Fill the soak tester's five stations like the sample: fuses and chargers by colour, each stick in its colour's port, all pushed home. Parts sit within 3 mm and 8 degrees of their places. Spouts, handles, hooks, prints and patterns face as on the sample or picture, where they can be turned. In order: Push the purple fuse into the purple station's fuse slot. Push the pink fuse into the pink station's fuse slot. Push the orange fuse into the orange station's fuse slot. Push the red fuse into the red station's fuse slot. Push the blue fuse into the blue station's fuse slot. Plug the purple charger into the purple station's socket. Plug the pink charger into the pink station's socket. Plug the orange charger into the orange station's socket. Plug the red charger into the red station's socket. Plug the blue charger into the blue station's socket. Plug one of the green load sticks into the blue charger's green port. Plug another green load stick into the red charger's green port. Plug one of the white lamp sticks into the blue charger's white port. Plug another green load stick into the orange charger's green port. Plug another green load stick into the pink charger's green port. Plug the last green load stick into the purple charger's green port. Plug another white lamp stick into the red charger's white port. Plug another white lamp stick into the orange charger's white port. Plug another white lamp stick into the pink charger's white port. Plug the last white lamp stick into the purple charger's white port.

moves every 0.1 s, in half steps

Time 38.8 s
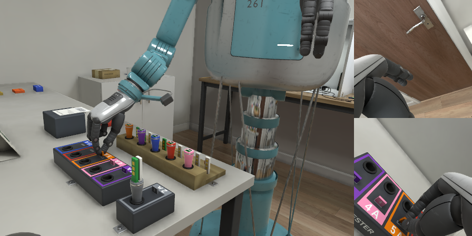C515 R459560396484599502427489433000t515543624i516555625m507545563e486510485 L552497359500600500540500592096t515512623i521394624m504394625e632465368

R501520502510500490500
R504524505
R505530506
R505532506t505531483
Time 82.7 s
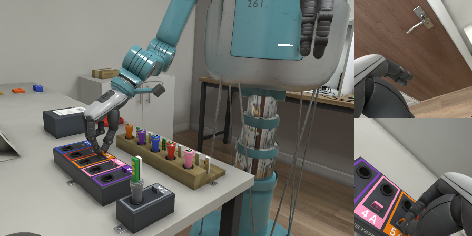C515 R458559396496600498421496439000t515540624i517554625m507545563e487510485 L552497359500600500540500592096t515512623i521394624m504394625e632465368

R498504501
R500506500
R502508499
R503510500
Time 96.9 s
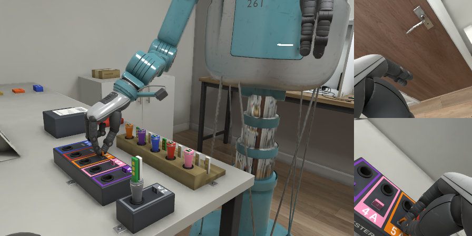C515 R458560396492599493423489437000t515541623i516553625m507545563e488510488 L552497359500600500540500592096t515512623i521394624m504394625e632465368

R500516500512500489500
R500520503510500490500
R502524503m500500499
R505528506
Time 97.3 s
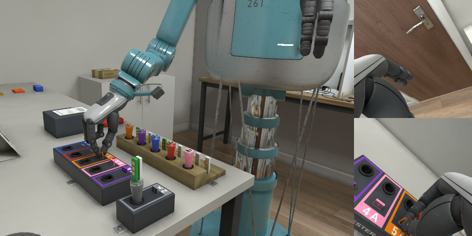C515 R458561396496600497423495436000t515541623i517553624m507545563e487510485 L552497359500600500540500592096t515512623i521394624m504394625e632465368

R505528506t505530484i506471483
R503528508
hold
hold
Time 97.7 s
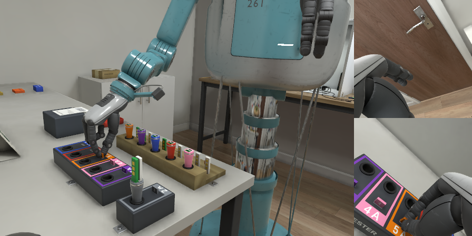C515 R458561396496600497423495436000t515542623i517554625m507545562e487510486 L552497359500600500540500592096t515512623i521394624m504394625e632465368

R501512502t502516494i503484493
R499502498t500499500i500499500
R499492498i499501500
R500486500t500499500i499501500e490496500
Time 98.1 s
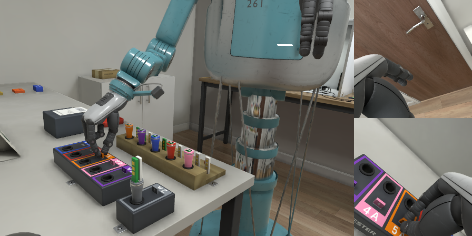C515 R458560396497600499423497436000t515539624i516556625m507545562e487510485 L551497359500600500540500592096t515512623i521394624m504394625e632465368

R499480498t500499499i500501499
R499480498i500501499
R500488500t500497500i499502500m500500502
Rt500496501i499503501m500499507
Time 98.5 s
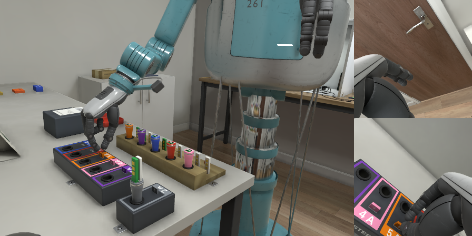C515 R458557396497600498423497436000t515538623i516557625m507545564e485509485 L552497359500600500540500592096t515512623i521394624m504394625e632465368

Rm500499505
Rm500499507
Rm500500505
Rt500503501i500496500m500500506
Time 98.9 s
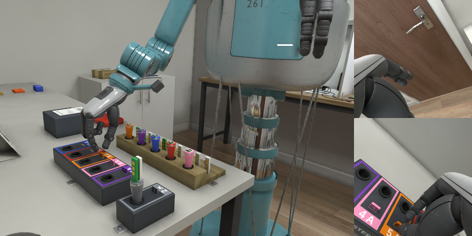C515 R458557396497600498423497436001t515535624i516559625m507543572e485509485 L552497359500600500540500592096t515512623i521394624m504394625e632465368

hold
Rt500504500i500495500
Rt500505500i500495500
R502504499t500502500i500497500
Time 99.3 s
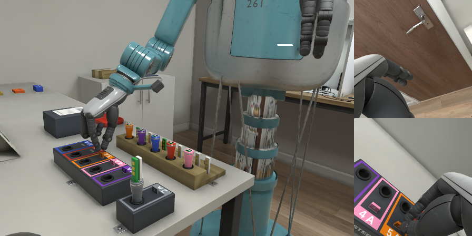C515 R458557396497600498423497436000t515539624i516554626m507543575e485509485 L552497359500600500540500592096t515512623i521394624m504394625e632465368

R500510500t501505498i501495498m500500499
R500512500t501511497i502489496m500500497
R501510502t501510497i501492497
R504508502t500505499i500499500m500500497
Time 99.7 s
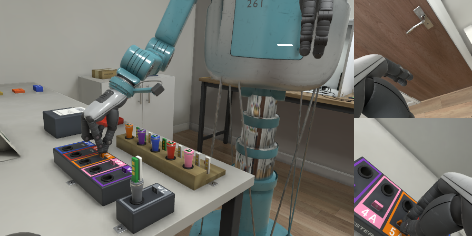C515 R458559396497600498423497436000t515539625i517549625m507544572e486509485 L552497359500600500540500592096t515512623i521394624m504394625e632465368

R504512502t500503500i500502501
R502516503t500504499m500500501
R501522504t502513496i502491497m499500500
R504524505t502514495i502489496m500500497
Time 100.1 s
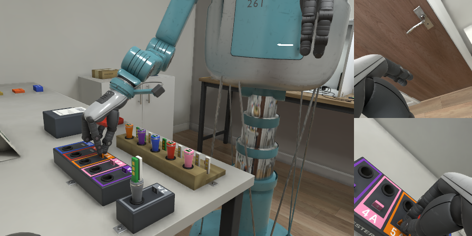C515 R458559395496600497423495436000t515540625i517550625m506544571e486510486 L552497359500600500540500592096t515512623i521394624m504394625e632465368

R504524505t501513497i501490497
Rt501511497i500493497m500500497
hold
Rt501513497i501493498
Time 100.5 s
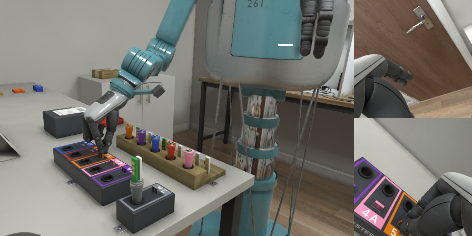C515 R458560395496600497423495436000t514539626i517548625m506544568e486510485 L552497359500600500540500592096t515512623i521394624m504394625e632465368

R505522506t502513497
R502514503t502509497i501498499m500500501
R500506500t501500498i499505500m500500504
R499504498t501494498i498512501m500500506
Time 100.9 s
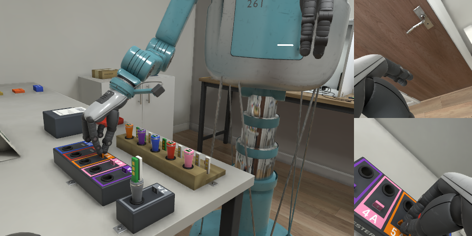C515 R458559395497600498423496436000t514539625i517552625m506543570e486510485 L552497359500600500540500592096t515512623i521394624m504394625e632465368

R499500498t501494499i499510500m500500505
Rt501494499i499509500
R500492500t500497500i499502500m500500501
R498484501i499500500
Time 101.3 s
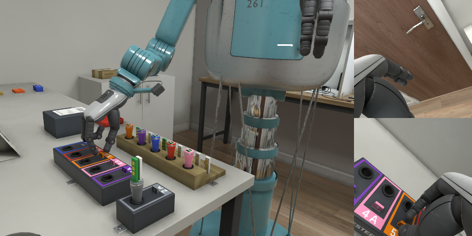C515 R458559395497600498423497436004t515533624i515561625m506544574e486510485 L552497359500600500540500592096t515512623i521394624m504394625e632465368

R500472500i500499500
R506454501
R517440503
R546444506498500501500
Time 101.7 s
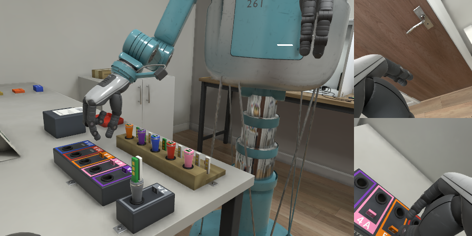C515 R461548396497600498423496436004t515533624i516561625m506544574e485509485 L551497359500600500540500592096t515512623i521394624m504394625e632465368

R576456509e522510506
R597476514498500501500e536514509
R605492515500500503500e549518509
R609500514500500503500e556518509
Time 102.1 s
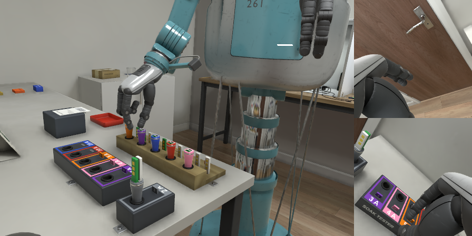C515 R481544398495600497423494436004t515533624i516561625m506544574e492512487 L552497359500600500540500592096t515512623i521394624m504394625e632465368

R609502514498500501500
R608502516498500501500
R607504514498500501500e546510501
R607510514497500502500e530506498
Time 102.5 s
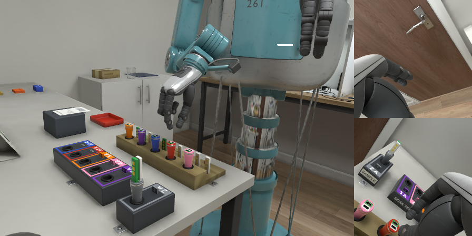C515 R503544402494600495423492437004t515533624i516561625m506544574e504515488 L552497359500600500540500592096t515512623i521394624m504394625e632465368

R601520513e537506500
R585540512498500501500e542504507
R566556509498500501500
R542566507
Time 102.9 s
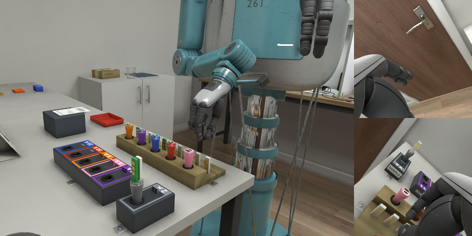C515 R520553404492599493423490437004t515533624i516561625m506544574e511516489 L552497359500600500540500592096t515512623i521394624m504394625e632465368

R524568505498498501500
R512560503
R506550501498500501500
R502536499
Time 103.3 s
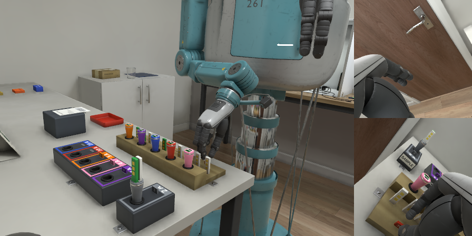C515 R522565404491599493423488437004t515533624i516561625m506544574e514516490 L552497359500600500540500592096t515512623i521394624m504394625e632465368

R500524500
R498512501
hold
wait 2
Rt500504500i500496500
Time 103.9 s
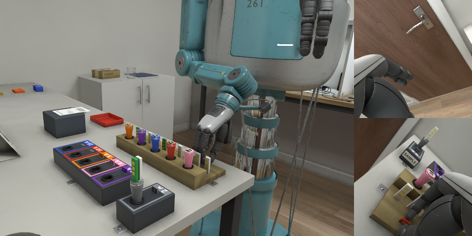C515 R522568404491599492423488437004t515533624i516561625m506544574e514516490 L552497359500600500540500592096t515512623i521394624m504394625e632465368

hold
Rt500504500i500495500
Rt500504500i500495500
Rt500504500i501495500
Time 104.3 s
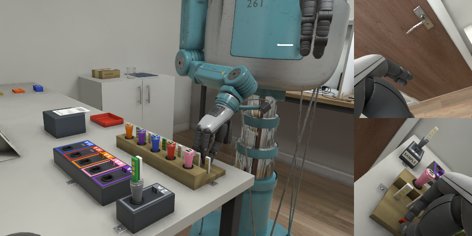C515 R522567404491599492423488437000t515537624i516556626m506544574e514516490 L552497359500600500540500592096t515512623i521394624m504394625e632465368

Rt500504500i501495500
Rt500502499
Rt501506498i501492497m500500498
Rt501510496i502488495m500500497
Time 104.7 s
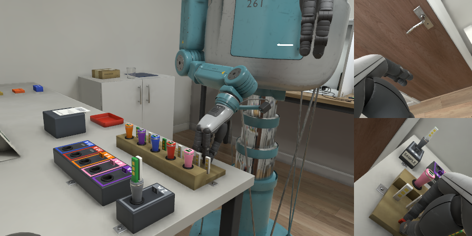C515 R522567404491599492423488437000t515538624i517553626m506544574e514516490 L552497359500600500540500592096t515512623i521394624m504394625e632465368

Rt501511496m500500497
R500494500t501513496i502488496m500500497
R500480500t501512496m500500497
R497460500i502487495m500500497e490500500
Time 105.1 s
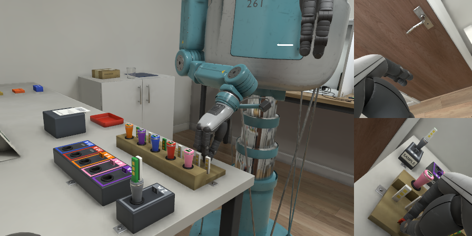C515 R522566404491599492423488437000t515540624i517553626m506544570e514516491 L552497359500600500540500592096t515512623i521394624m504394625e632465368

R490440500m500500497
R472430498
R446430500t502511496m500500497
R418442500502500499500
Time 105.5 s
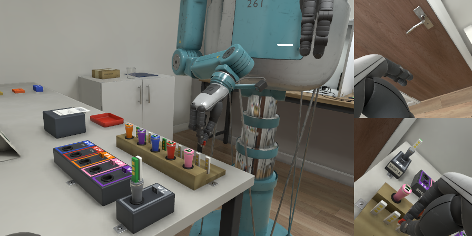C515 R516552404491599492423488437000t515540624i517553626m506544566e510515491 L552497359500600500540500592096t515512623i521394624m504394625e632465368

R400462501m500500497e436492507
R390482501502502499500e428486510
R387494501502502499500
R387498498500502497500m500501499
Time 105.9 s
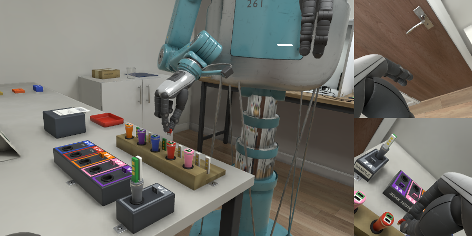C515 R494547404493600494423490437000t515540624i517553626m506544564e496513493 L551497359500600500540500592096t515512623i521394624m504394625e632465368

R388500500
R387500501502500499500
R387500501502500499500e436472507
R391500500502502499500e439470505
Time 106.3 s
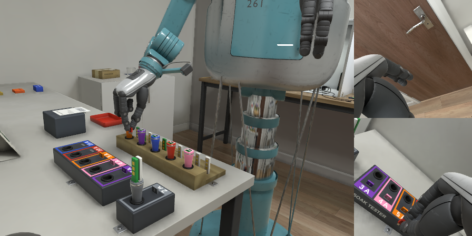C515 R470547404494600495423492437000t515540624i517553626m506545563e483508495 L552497359500600500540500592096t515512623i521394624m504394625e632465368

R400504501502502499500
R417512501
R437524501500500497500
R458534501
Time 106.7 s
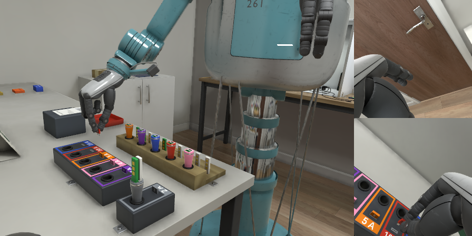C515 R453550404496600496422494438000t515540624i517553626m506545563e475503496 L552497359500600500540500592096t515512623i521394624m504394625e632465368

R478540501
R490538500
R498532501
R500520500
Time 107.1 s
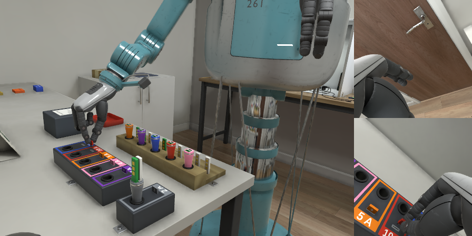C515 R449556405496600496422494438000t515540624i517553626m506545563e476504495 L552497359500600500540500592096t515512623i521394624m504394625e632465368

R503510500
hold
hold
hold
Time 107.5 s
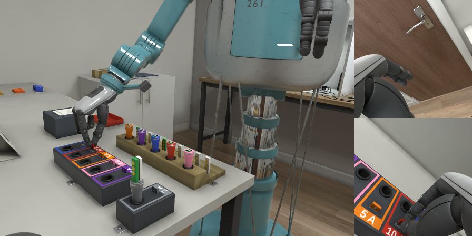C515 R450558405496600496422494438000t515540624i517553626m506545563e476504495 L552497359500600500540500592096t515512623i521394624m504394625e632465368

R498502501498508501500
R498504501497516502500t503511496
hold
hold
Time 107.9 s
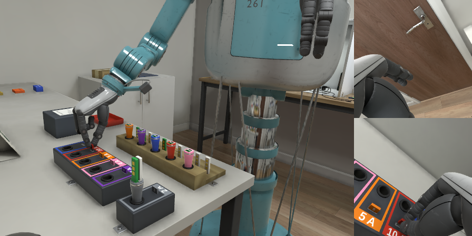C515 R449559405495600494418493443000t516539624i517553626m506545563e479506494 L552497359500600500540500592096t515512623i521394624m504394625e632465368

hold
hold
R500502500
R500504500
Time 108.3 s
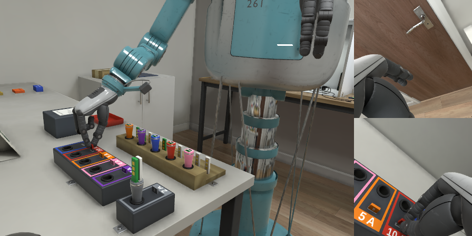C515 R449559405495600494418492443000t516539624i517553626m506545563e479506494 L552497359500600500540500592096t515512623i521394624m504394625e632465368

R500506500
R500506500
R501508502
R502510503
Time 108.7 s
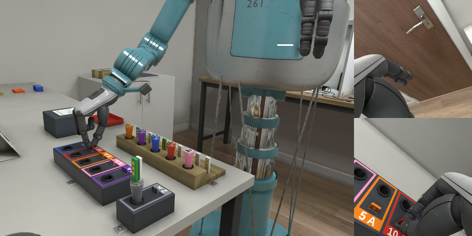C515 R449560405494600494418492443000t516540624i517553626m506545563e479506494 L552497359500600500540500592096t515512623i521394624m504394625e632465368

hold
hold
hold
Rt504519493i504480491m500500501
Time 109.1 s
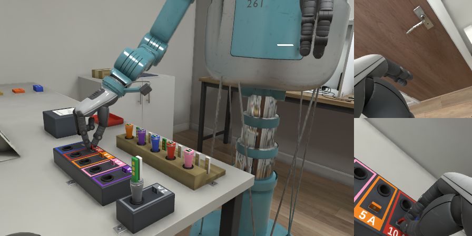C515 R449560405494600494418492443000t516540624i517553626m506545563e479506495 L552497359500600500540500592096t515512623i521394624m504394625e632465368

R501508502t505530486i506469483
R501512502506502495500t506532484i507467481
R501514502509502491500
R502518503507500493500m500500499
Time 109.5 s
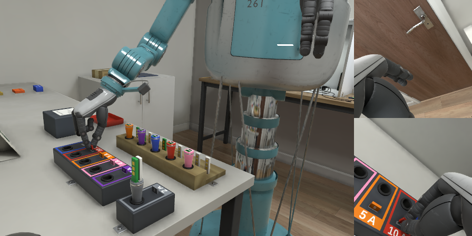C515 R449560405497600497417496444000t515541624i517553626m506545564e479506493 L552497359500600500540500592096t515512623i521394624m504394625e632465368

R504522505
R505524504
R505526504
R505526504503500498500t505531483
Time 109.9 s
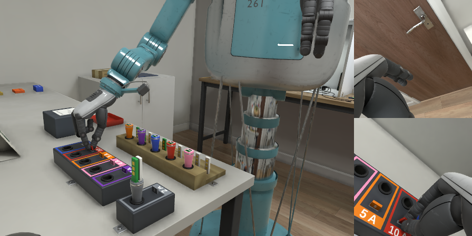C515 R449561405497600497418496444000t515541623i517553626m506545563e479506493 L552497359500600500540500592096t515512623i521394624m504394625e632465368

hold
hold
hold
R504512502t502516493i503482492
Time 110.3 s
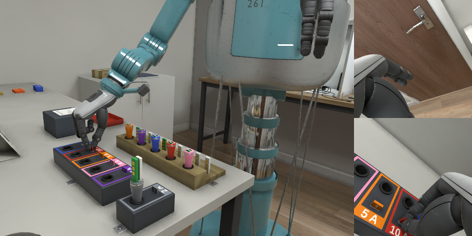C515 R449561405498600497418496443000t514542623i517553626m506545563e479506493 L552497359500600500540500592096t515512623i521394624m504394625e632465368

R503502498t500500501i500499500
R503494498t500499500i499501500
R503488498t500499500
R502482499t500499499i499501499
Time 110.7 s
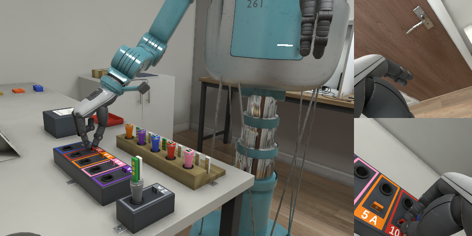C515 R450559404499600498418498443000t514539624i516555626m506545563e478506492 L552497359500600500540500592096t515512623i521394624m504394625e632465368

R500480500t500498499i500502499
R500488500t500497500i499505500m500500502
Rt501497501m500499505
Rt501497501m500499504
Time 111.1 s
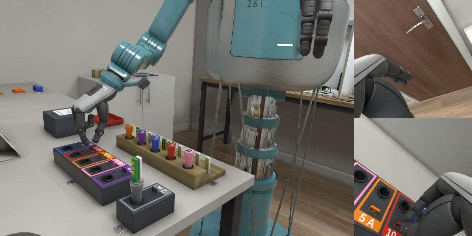C515 R450557404499600498418498443000t515536624i516559626m506544566e478505493 L552497359500600500540500592096t515512623i521394624m504394625e632465368

Rm500499507
Rm500500504
Rt500504501i501494500m500500506
Rt500504500
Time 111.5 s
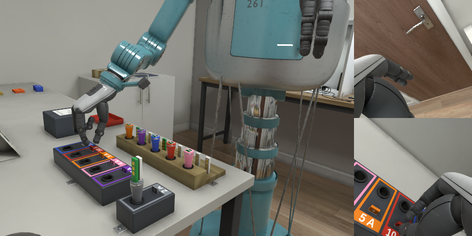C515 R450557404499600498418498443000t515537625i516557626m506543573e478505492 L552497359500600500540500592096t515512623i521394624m504394625e632465368

Rt500505500i501493500
Rt500505499i500495499
R500504500t501505499i501494498
R500508500t501509497i502491496m500500497
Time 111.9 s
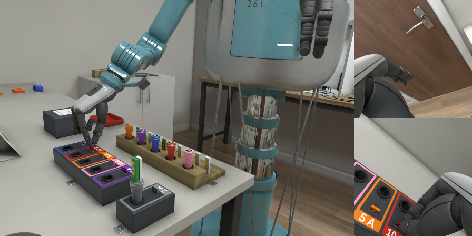C515 R450558404499600499418498444000t515540624i517552625m506543574e478505492 L552497359500600500540500592096t515512623i521394624m504394625e632465368

R500510500t501508497i502492497
R501510502t500504499i500496499m500500497
R502510503m500500497
R502514503t500505498i500494498m500500497e497498502
